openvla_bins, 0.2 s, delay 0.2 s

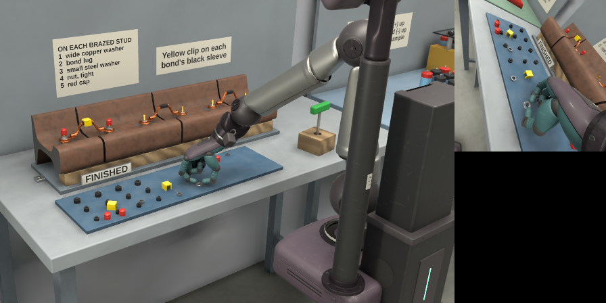R -75 85 1570, -4 91 41, -99 -9 10, 6, tips 18 29 107, 19 57 109, 6 44 65, -10 41 58, -22 41 53. Base. Camera 1539, 4 -91 -41

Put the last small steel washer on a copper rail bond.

137 99 146 127 150 138 0 128 128 128 128 128 128 128 128 128 128 128 128 128 128 128 128 128 128
